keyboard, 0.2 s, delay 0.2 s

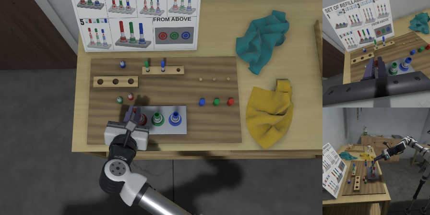R -95 801 176, 12 56 82, 99 0 -15, 10. Base. Camera 1001, -2 97 23, 100 2 0

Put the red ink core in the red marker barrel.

> f20 x10
